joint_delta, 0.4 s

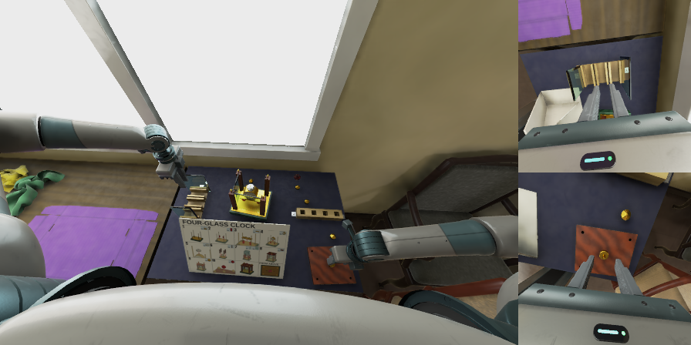R joints 56 59 -121 134 -149 66 -92, 264 -298 867, 0 0 -100, 9 -100 0, 50. L joints 92 57 -123 110 79 -60 -32, 516 363 990, 0 0 -100, 100 4 0, 24. Torso joints 920. Base. Camera 127 5 1636, 58 4 -81, 7 -100 0

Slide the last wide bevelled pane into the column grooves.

R498498500497498498501500 L464436525356561519403500 T502 B500500500
